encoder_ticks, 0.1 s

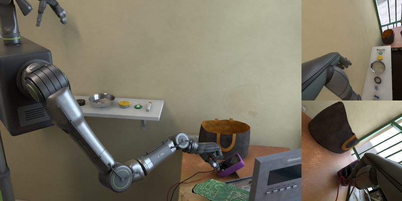R joints 20 17 82 -18 -48 13, 751 -449 61, 30 -43 -85, 93 -5 36, 0, tips 10 49 149, 20 58 149, 7 53 80, -12 50 71, -26 48 65. L joints 47 129 134 123 -73 48, 335 370 661, 0 0 -100, -100 0 0, 114, tips 18 13 147, 25 -124 148, 5 -124 149, -15 -125 145, -33 -123 122. Torso joints 793. Camera -229 -1247 889, 55 74 -38, 80 -60 0
2270,2239,2984,1848,1504,2199,0,10,49,149,20,58,149,7,53,80,-12,50,71,-26,48,65,2581,3521,3567,3449,1219,2596,114,18,13,147,25,-124,148,5,-124,149,-15,-125,145,-33,-123,122,793

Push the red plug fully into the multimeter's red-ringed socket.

2275,2240,2956,1848,1526,2207,0,18,61,146,22,51,146,7,53,80,-12,50,72,-25,48,64,2567,3536,3564,3455,1236,2586,114,18,13,147,25,-124,148,5,-124,149,-15,-125,145,-33,-123,122,792
